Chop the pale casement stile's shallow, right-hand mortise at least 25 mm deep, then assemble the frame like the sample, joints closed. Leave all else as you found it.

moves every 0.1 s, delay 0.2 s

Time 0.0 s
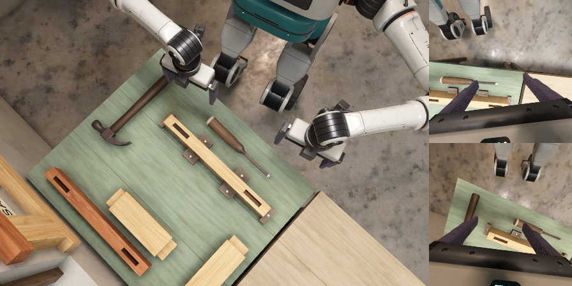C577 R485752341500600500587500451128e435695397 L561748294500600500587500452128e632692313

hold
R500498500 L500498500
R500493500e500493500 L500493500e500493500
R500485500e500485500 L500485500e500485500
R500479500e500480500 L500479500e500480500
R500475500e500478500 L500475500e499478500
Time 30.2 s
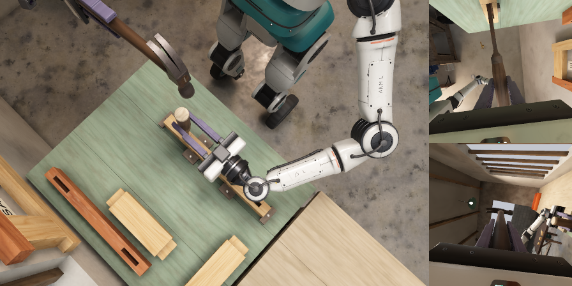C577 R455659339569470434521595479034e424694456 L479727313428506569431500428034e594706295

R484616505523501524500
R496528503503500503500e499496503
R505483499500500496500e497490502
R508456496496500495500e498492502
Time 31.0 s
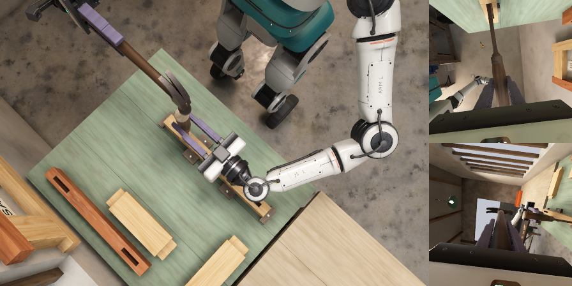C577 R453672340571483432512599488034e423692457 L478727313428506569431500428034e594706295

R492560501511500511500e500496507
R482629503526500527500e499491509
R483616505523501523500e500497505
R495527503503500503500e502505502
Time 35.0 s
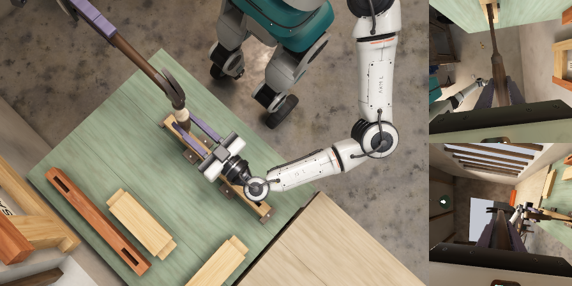C577 R450675341572501431499600501034e422685458 L478727313428506569431500428034e594706295

L500506500
hold
hold
hold
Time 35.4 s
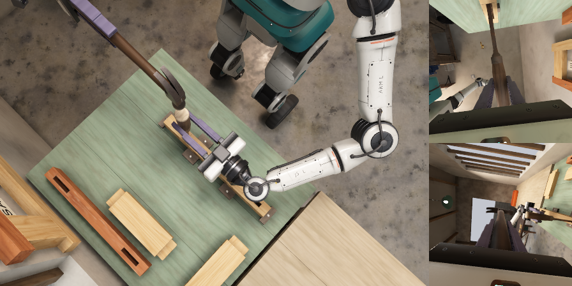C577 R450674341572500431500600500034e422686459 L478727313428506569431500428034e594706295

hold
R500497499
hold
R500497499
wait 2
R511462497485500484500
R519436496475500474500
R512465499
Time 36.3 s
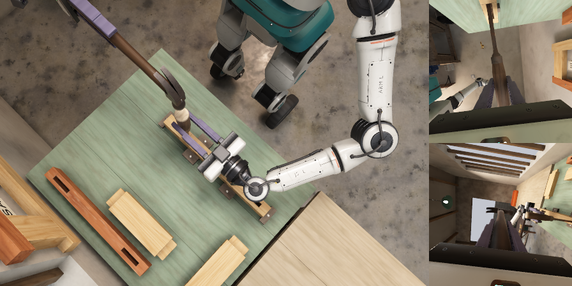C577 R450673340572497431502600498034e422686458 L478727313428506569431500428034e594706295

R499525500503500502500
R486595502520500521500
R480635506527500529500
R489578505515500514500
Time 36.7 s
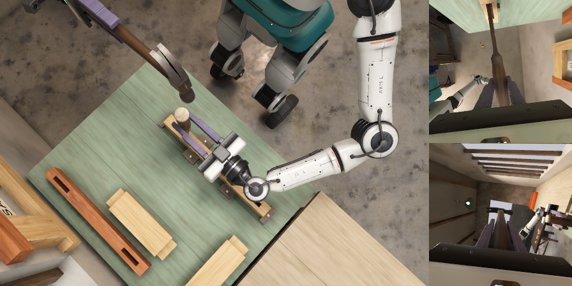C577 R452678340572493431505600494034e423691458 L478727313428506569431500428034e594706295

R501500500502501499500
R507466497498501496500
R509447496493500492500e497491500
R511414496484500485500e498497494 L501505501
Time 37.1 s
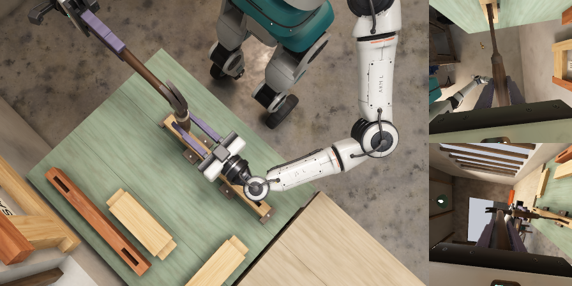C577 R450691341572501431500600501034e424693459 L478727313428506569431500428034e594706295

R512406497481500480500
R506450500489499488500
R496518501502499503500
R486598502519501520500
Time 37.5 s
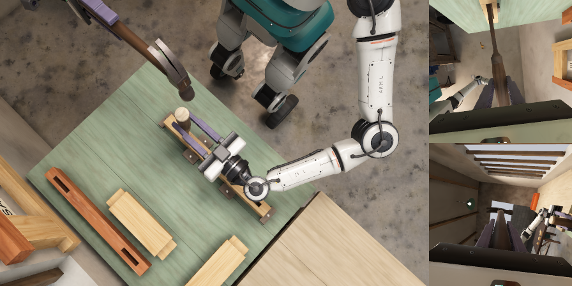C577 R455658340569472433520596481034e423692457 L478727313428506569431500428034e594706295

R480636505527501528500 L500505500
R489578505515500514500
R501500501501500499500
R503455498499501497500
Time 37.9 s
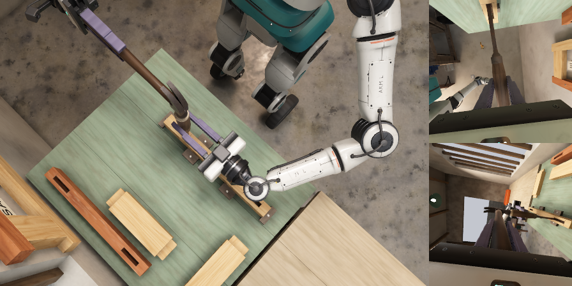C577 R449694341572506431494600503040e423690459 L478727313428506569431500428034e594706295

R500434498499500498500e493475499
R499445500497500498500
R500479501
hold
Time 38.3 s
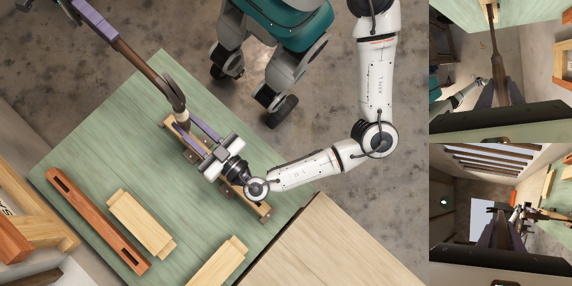C577 R450674341572501431499600501034e422685459 L479727313428506569431500428034e594706295

R500495499496500497500
hold
R500497499496499496500
hold
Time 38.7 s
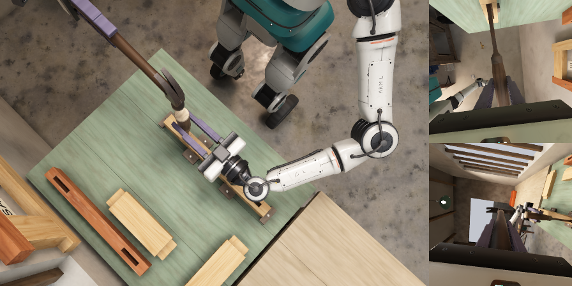C577 R450674341572502430499600501034e422685459 L478727313428506569431500428034e594706295

R500497500
R502491500495501495500
R512463499484500484500
R519441498476500475500
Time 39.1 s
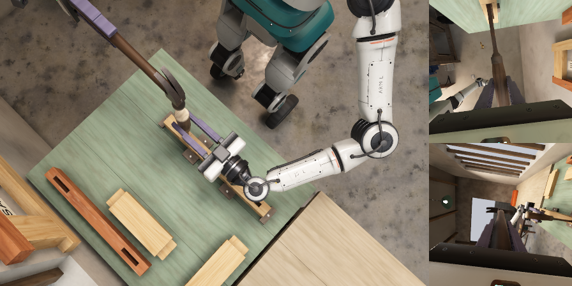C577 R450673341572498431501600499034e422686459 L478727313428506569431500428034e594706295

R512469500486499484500
R499523501503499502500
R487595502520500521500 L500506500
R480635504527501529500
